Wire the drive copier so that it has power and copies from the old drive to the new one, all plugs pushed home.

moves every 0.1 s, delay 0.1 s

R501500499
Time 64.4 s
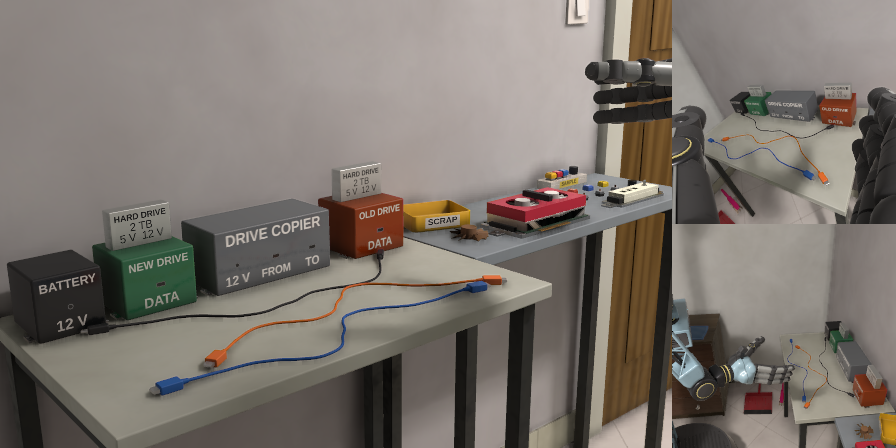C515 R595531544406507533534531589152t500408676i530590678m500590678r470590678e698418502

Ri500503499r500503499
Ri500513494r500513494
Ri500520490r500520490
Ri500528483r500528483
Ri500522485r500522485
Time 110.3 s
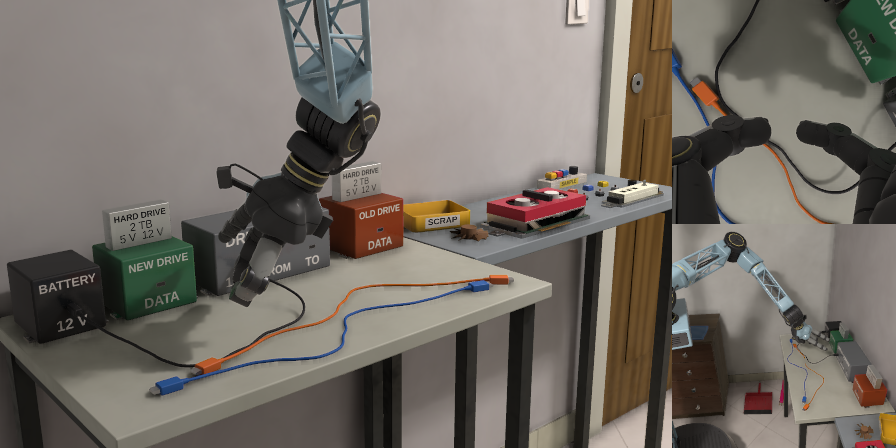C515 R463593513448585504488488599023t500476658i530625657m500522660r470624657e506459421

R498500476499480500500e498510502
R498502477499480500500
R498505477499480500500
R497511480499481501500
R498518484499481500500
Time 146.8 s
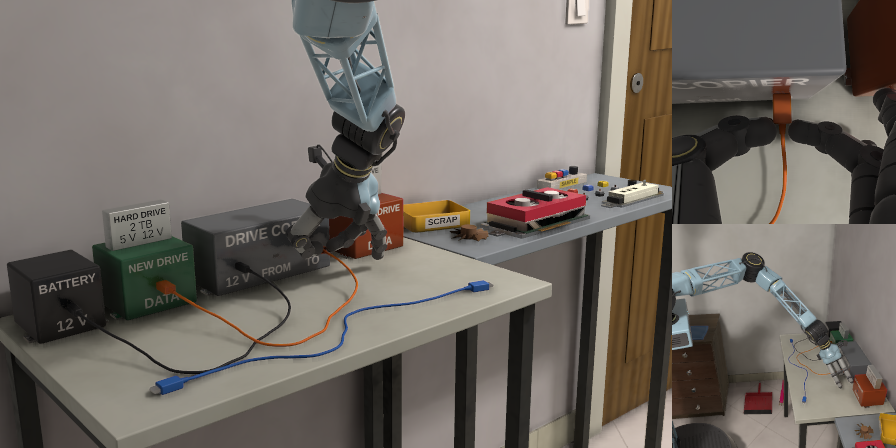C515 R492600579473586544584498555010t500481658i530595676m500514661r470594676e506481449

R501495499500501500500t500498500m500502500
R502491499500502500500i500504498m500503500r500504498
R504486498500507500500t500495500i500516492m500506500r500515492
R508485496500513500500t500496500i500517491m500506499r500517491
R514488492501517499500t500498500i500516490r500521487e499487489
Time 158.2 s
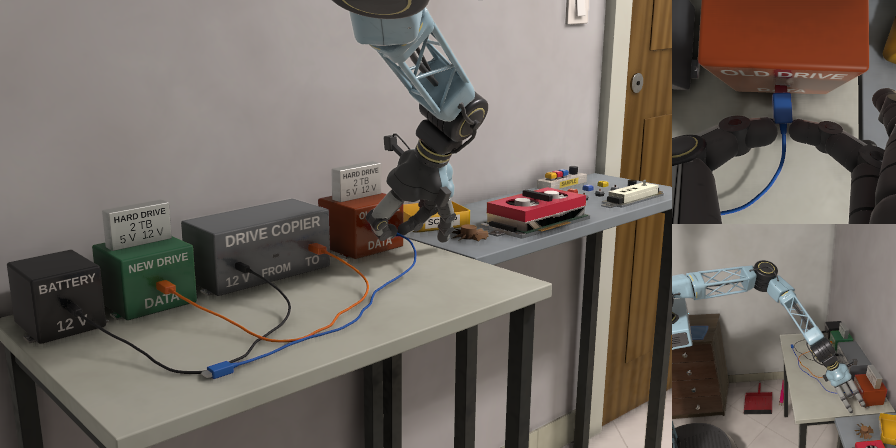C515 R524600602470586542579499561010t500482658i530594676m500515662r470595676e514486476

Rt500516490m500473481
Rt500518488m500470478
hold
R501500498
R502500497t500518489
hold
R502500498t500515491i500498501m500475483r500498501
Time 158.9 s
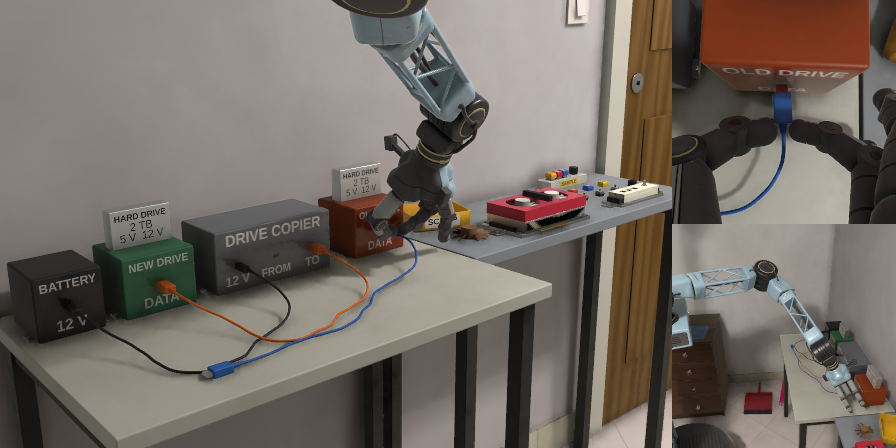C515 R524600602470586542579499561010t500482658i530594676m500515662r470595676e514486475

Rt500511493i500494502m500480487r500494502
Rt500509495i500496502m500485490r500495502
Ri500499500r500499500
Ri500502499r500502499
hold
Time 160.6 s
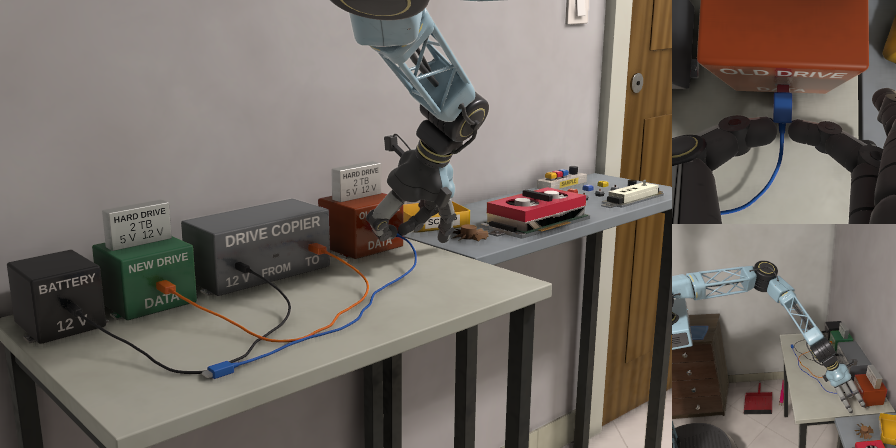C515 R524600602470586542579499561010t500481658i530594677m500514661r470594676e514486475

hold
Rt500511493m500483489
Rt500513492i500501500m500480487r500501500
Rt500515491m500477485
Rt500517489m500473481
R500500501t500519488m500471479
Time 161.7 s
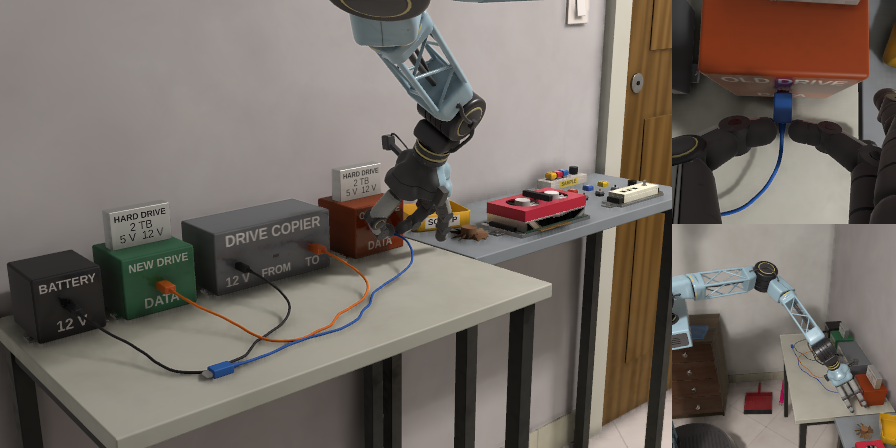C515 R523600603470586542579499561010t500481659i530595677m500514661r470594676e514487476

R498500503
R497500503
R497500504
R496500504
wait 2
R499500502
R501500500
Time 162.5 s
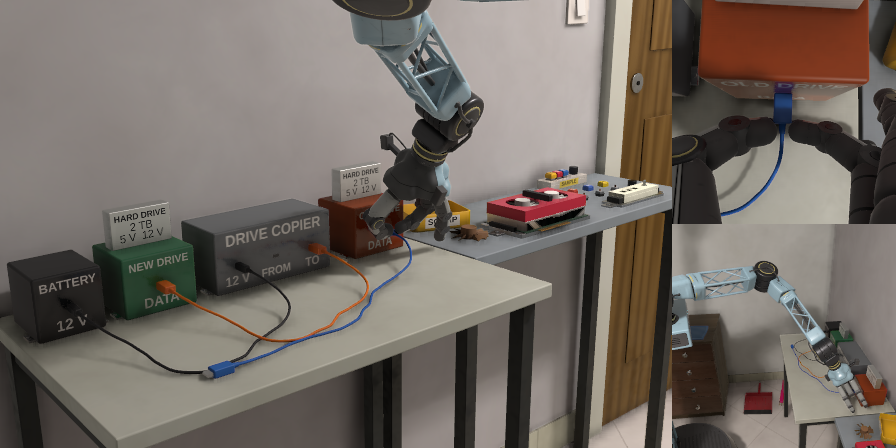C515 R522600604470586542579498561010t500481658i530595677m500514661r470594676e515487476

R502500499
R502500498
hold
Rt500517489i500499500m500473481
Rt500519488m500471479
hold
Rt500514491m500477485
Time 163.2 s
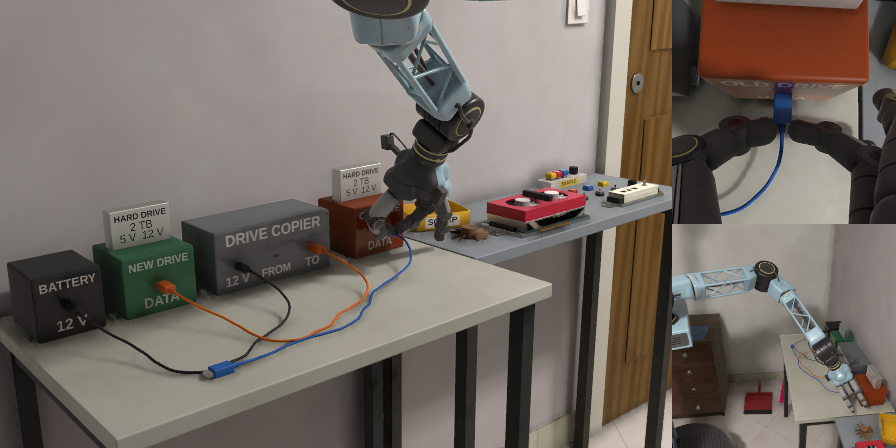C515 R522600604470586542579499561010t500481659i530594677m500514661r470594676e515486476

Rt500505497m500491496
R501500499t500499500m500500501
Rm500501500
R502499498t500499500
R501496498t500498500m500502500
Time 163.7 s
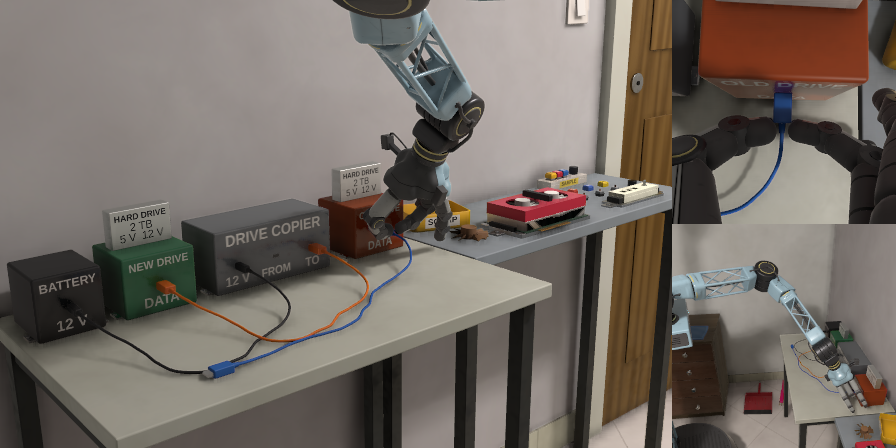C515 R522600604470586542579499561010t500481659i530594677m500514662r470594676e515486476

R500492498500498500500t500497500i500512494m500505500r500511494
R497487492500494499500t500494499i500517491m500507499r500520489e497497496
R494485484500489499500t500496499i500520488r500520489e496498491
R487487471501485499500t500498499i500516489r500515490e493498484
R482492461501484500500i500514490r500512491e491496477
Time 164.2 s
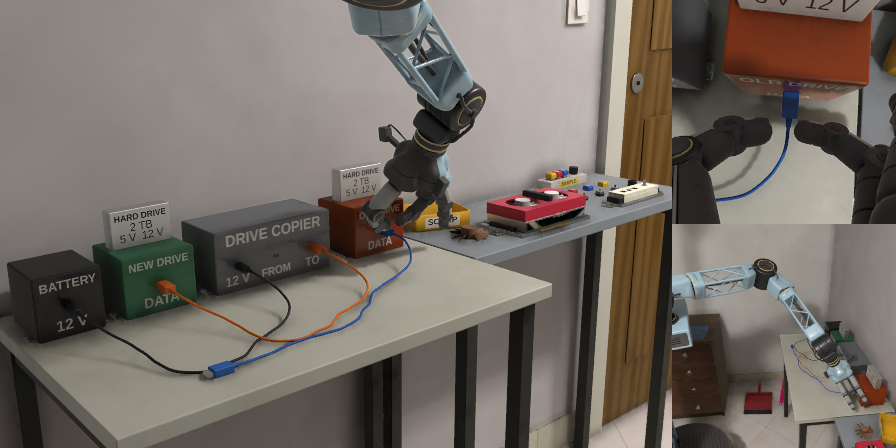C515 R521595600467586539574498567021t500476658i530609669m500520661r470611667e514484474

R477498453501483500500i500510492r500509493e489498470
R477500450500483499500r500506495e489502468
R476499450500483499500e490500468
R477501450500483500500r500501499e491501468
R477502450501483500500r500504496e492503468
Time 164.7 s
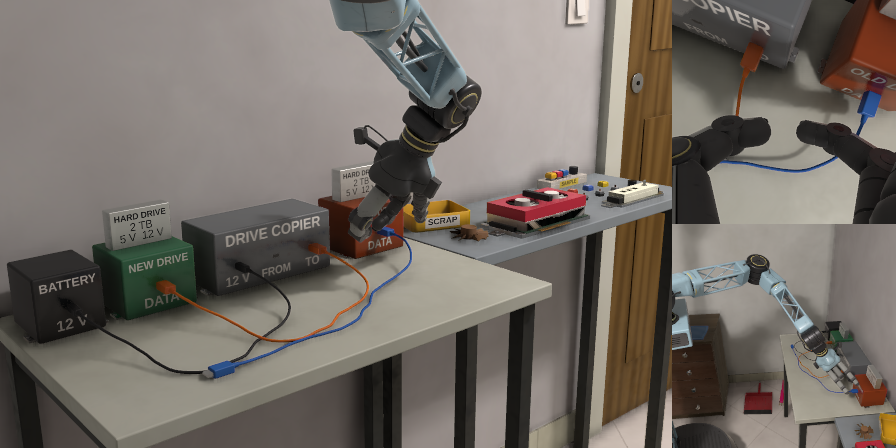C515 R510593578458586530552495585023t500476657i530624658m500522660r470622659e508482458

R476500450501483500500e493503467
R476501449500482500500r500504497e494500468
R476501450500483500500e496501471
R476500451500483500500r500502498e496500469
R476501450501483500500e497502469
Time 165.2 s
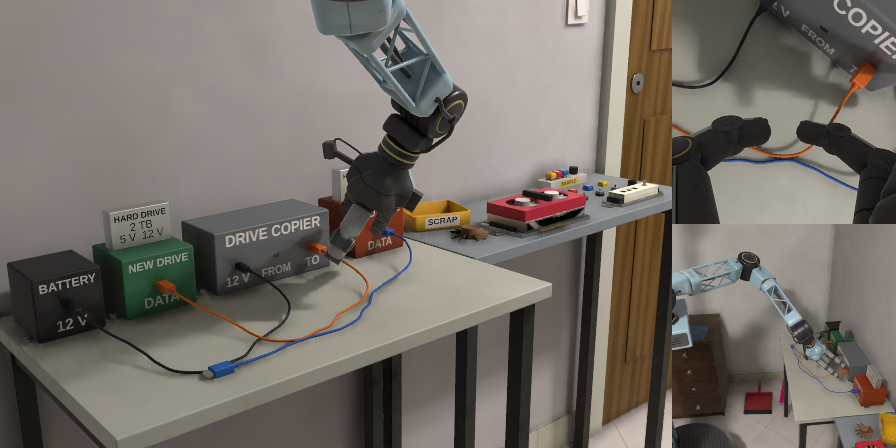C515 R497593552451585518524493597023t500476657i530624657m500522660r470624657e504481439

R476499450501482500500e498501469
R477502449500483500500e499503470
R475500450500483500500e500504470
R475499450501483500500e501503470
R477501450501483500500e501503470
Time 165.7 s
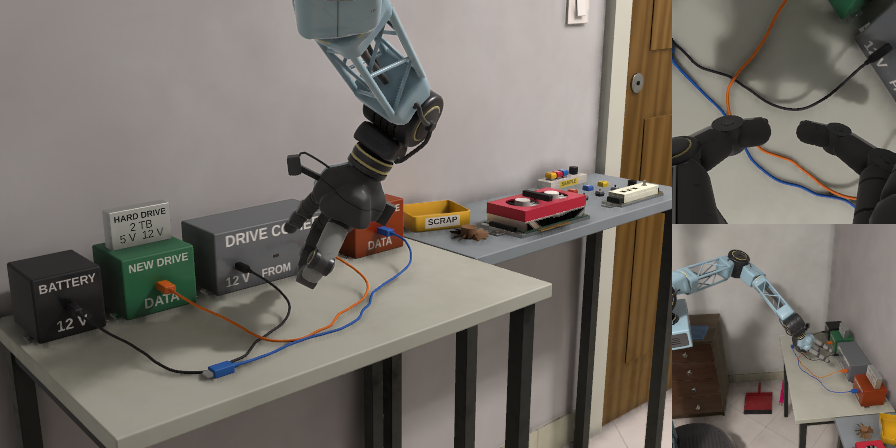C515 R484593526448585504494491599023t500476657i530624657m500522660r470625657e503481421

R476500450501483501500e503501472
R476503451500483501500e502504474
R478509453500483500500e503511476
R480513461501483501500
R486522469501483501500
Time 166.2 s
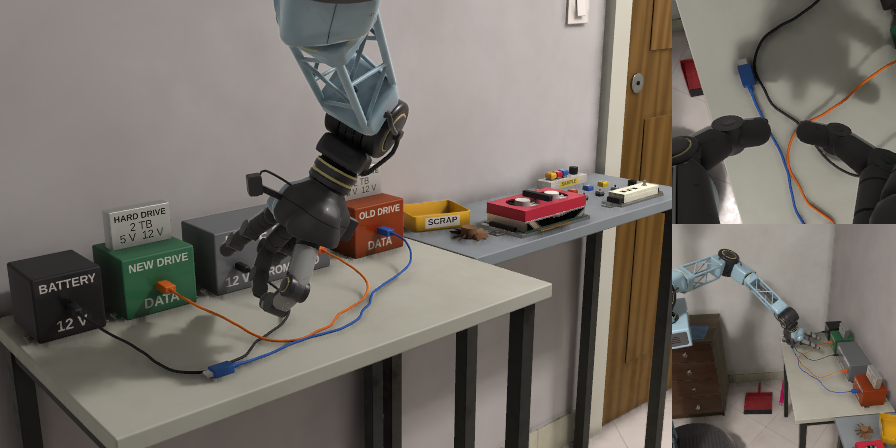C515 R472594501449585491465489593023t500476657i530624657m500522660r470625657e505481404

R490519481500486501500
R496516490500491500500e499518507
R500510497500496500500
hold
hold
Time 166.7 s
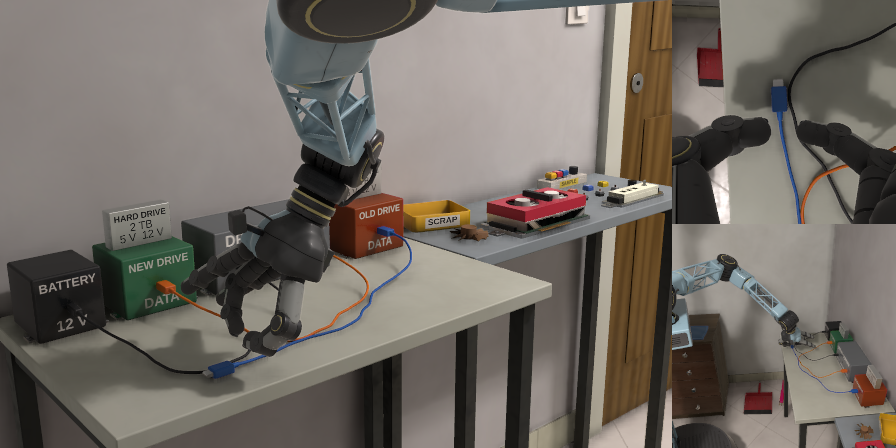C515 R467603492451585481447488584023t500476657i530624657m500522660r470625657e505489402

hold
hold
R497502497500497501500
R494505495501495501500
R493510495501494500500
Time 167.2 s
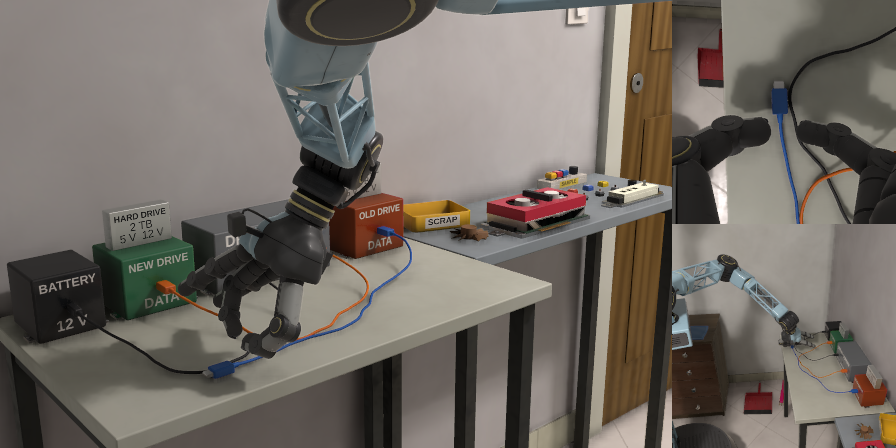C515 R466603491451585480445487583023t500476657i530624657m500522660r470625657e505489402

R495513496501495500500
R497513498e499513508
R499511498e500514505
R500509498
R501506499
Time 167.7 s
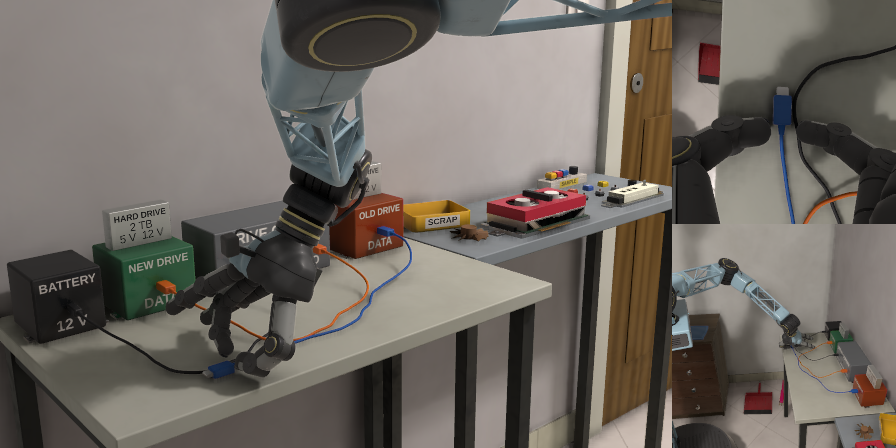C515 R464609490452585478440487579023t500476657i530624657m500522660r470625657e505494403

R502505500
hold
Rt500500501
hold
Rt500501501m500498500
R500500500t500504501m500495500
Rm500495500
Rt500504500m500495499
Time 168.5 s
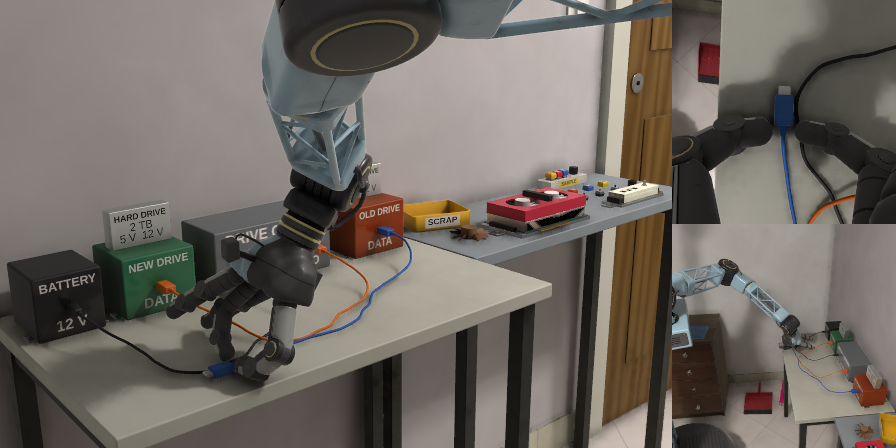C515 R464610490452585478441487579018t500478658i530624657m500519660r470625657e505495403

R501500500t500504500m500495500
Rm500495500
R501501500500500501500t500499500m500499500
Rt500502498i500498502m500495497r500497502
R501501499501500501500t500503498i500496503m500494497r500495504
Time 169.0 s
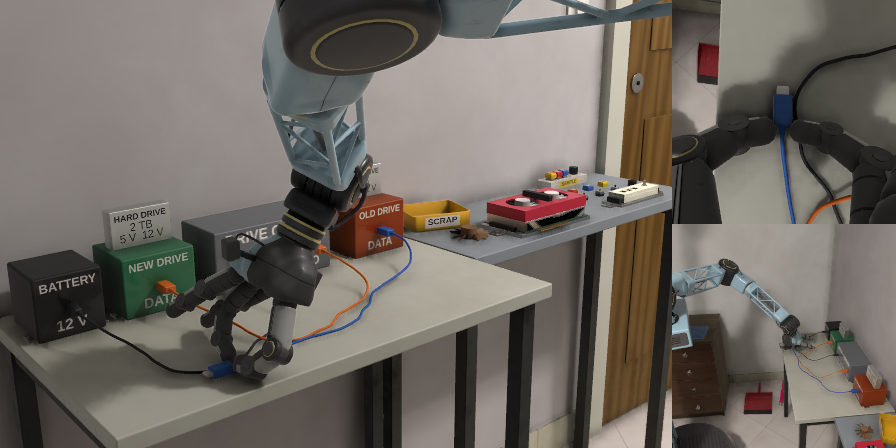C515 R464610490452585479441486579012t500480658i530624657m500515661r470625657e505494403

Ri500495504r500495504
Rt500504498m500494497r500496503
Ri500496503m500493497r500496504
Rt500505498i500496503m500492496r500496503
Ri500496503r500496503
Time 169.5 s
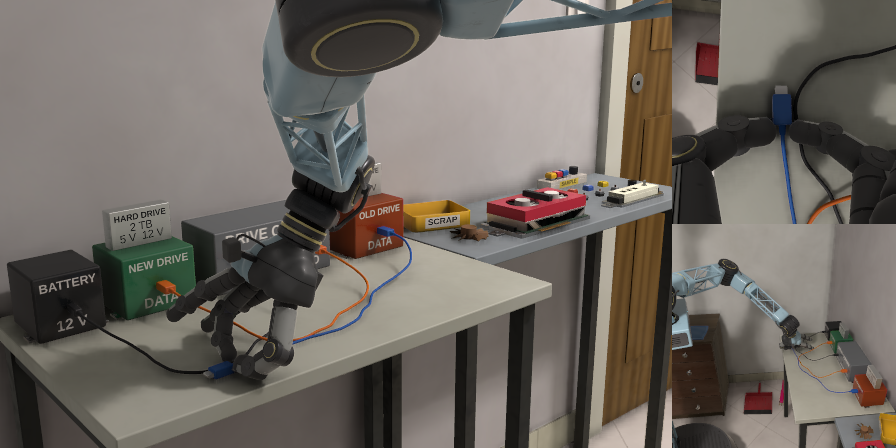C515 R464610490451585479441485579011t500481658i530618662m500515660r470619662e505495402

Rt500506497i500497503m500491495
R501500500i500497502m500490495r500498502
R501498500
R501493500500501500500t500507496i500498501m500488494r500497502
R501481499500507500500t500508496i500498501r500499501
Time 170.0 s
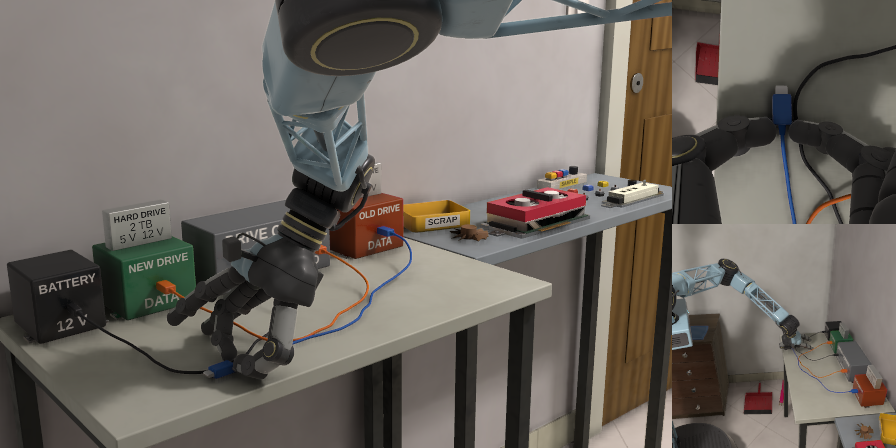C515 R464609490451585479441485579011t500481658i530613666m500515660r470614666e505494402

R501470499500513500500i500498502m500487493r500499500
R501460498499517500500t500509495i500497502m500486492r500498501
R501457500499519499500r500499500e505467481
R502458505499520499500t500510495i500497501m500485492r500497502e506471482
R504463512499520499500t500510494i500498501m500484491r500497502e505472489
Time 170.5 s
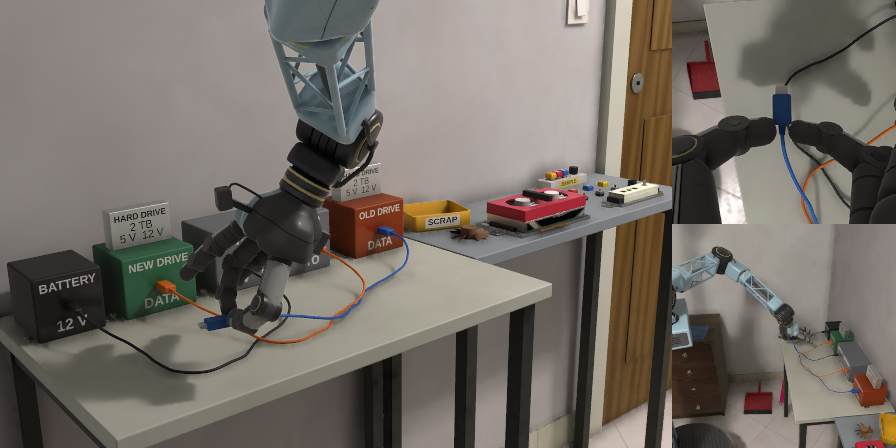C515 R464592490448585491463487592011t500481658i530610668m500514660r470612667e507479395

R507469525499520500500e502475503
R509476535499520500500t500511494i500499501m500483490r500497502e499482513
R510485541499520500500e496491522
R510491544499520500500t500512493i500498502m500481489r500497502e495494524
R511496545499520500500e494501528
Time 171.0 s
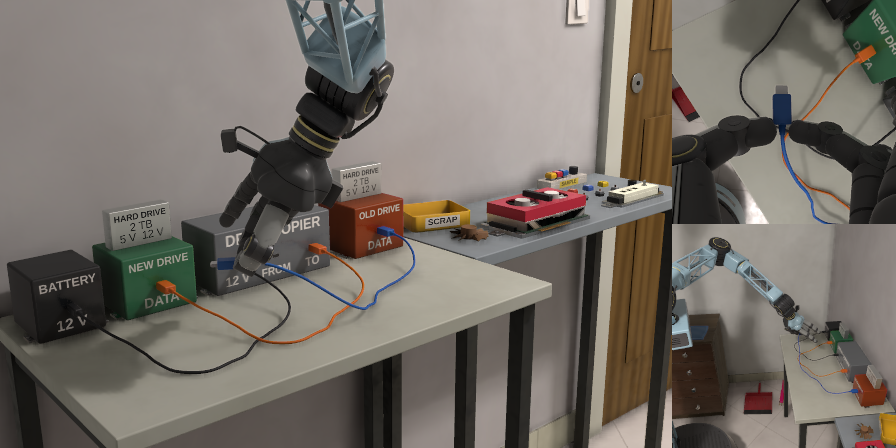C515 R468580506448585508498489599010t500481658i530608669m500514660r470608670e508467396

R511498545499520500500t500513492i500497502m500480488r500497501e495501527
R511500544499520500500e495503528
R511501545499521500500t500514492m500479487r500498501e495505528
R511502545500521500500t500514491i500498501m500478486r500499501
R511505544500520501500t500515491i500497501m500477486r500498501
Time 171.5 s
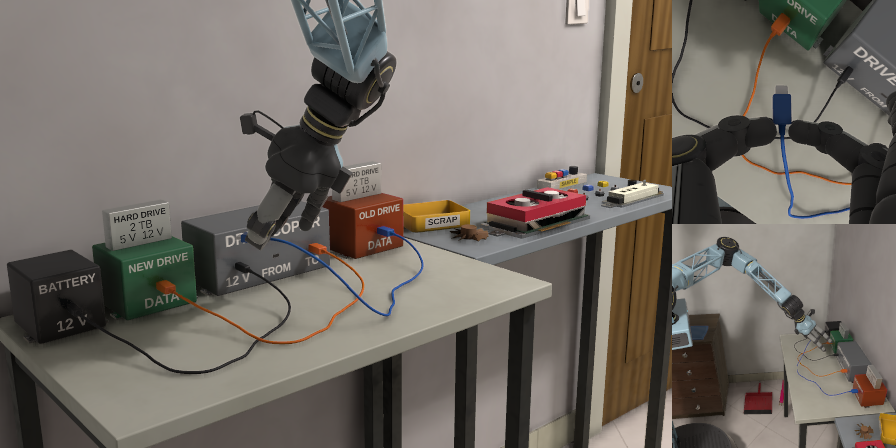C515 R473579529454586523533492594010t500481659i530605671m500514660r470604671e506466408

R511511544500520501500e496512531
R511517545499520501500t500516490i500497501m500476484r500497501e496517532
R511526544499520500500
R510532542500520501500t500517489i500498501m500475483r500498501
R509536535500520501500
